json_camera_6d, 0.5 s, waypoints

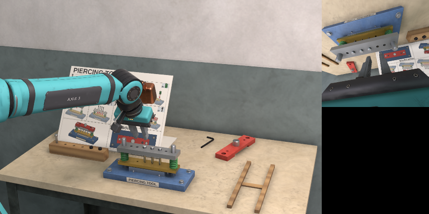R -64 89 1575, 18 66 73, -94 -11 33, 24. Camera 776, -1 -94 -35
{"arm": {"position": [-0.064, 0.089, 1.575], "rotation": [-0.295, 0.744, -0.600, -0.938, -0.106, 0.329], "gripper": 0.024}}

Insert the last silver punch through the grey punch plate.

{"arm": {"position": [-0.224, 0.051, 1.663], "rotation": [-0.191, 0.757, -0.625, -0.974, -0.066, 0.218], "gripper": 0.024}}
